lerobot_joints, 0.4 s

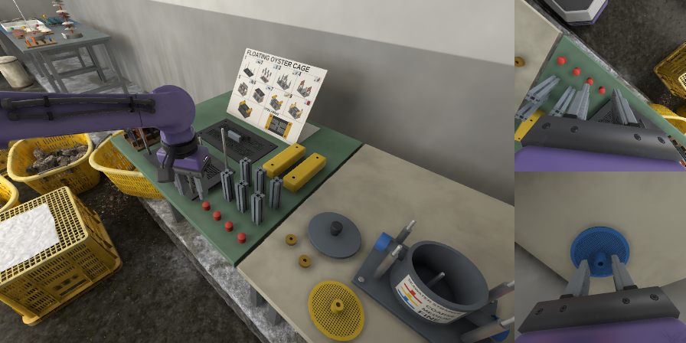R joints 151 59 -41 52 2 -68 25, 319 -810 37, 6 -13 -99, 91 40 0, 41. L joints 142 27 41 97 -20 -85 53, 506 158 152, 0 0 -100, 24 97 0, 40. Torso joints 614. Base. Camera 133 1 556, 74 1 -68, 1 -100 0
{"right_j1.pos": 150.6, "right_j2.pos": 59.0, "right_j3.pos": -40.9, "right_j4.pos": 52.3, "right_j5.pos": 2.2, "right_j6.pos": -67.9, "right_j7.pos": 25.3, "right_grip.pos": 43, "left_j1.pos": 142.4, "left_j2.pos": 26.6, "left_j3.pos": 40.6, "left_j4.pos": 97.3, "left_j5.pos": -20.4, "left_j6.pos": -84.6, "left_j7.pos": 52.6, "left_grip.pos": 43, "t1.pos": 613.8, "forward.pos": 0.0, "left.pos": 0.0, "turn_left.pos": 0.0}

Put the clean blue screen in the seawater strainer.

{"right_j1.pos": 148.5, "right_j2.pos": 60.1, "right_j3.pos": -39.3, "right_j4.pos": 51.7, "right_j5.pos": 1.9, "right_j6.pos": -66.9, "right_j7.pos": 25.0, "right_grip.pos": 43, "left_j1.pos": 142.4, "left_j2.pos": 26.6, "left_j3.pos": 40.6, "left_j4.pos": 97.3, "left_j5.pos": -20.4, "left_j6.pos": -84.6, "left_j7.pos": 52.6, "left_grip.pos": 43, "t1.pos": 613.8, "forward.pos": 0.0, "left.pos": 0.0, "turn_left.pos": 0.0}
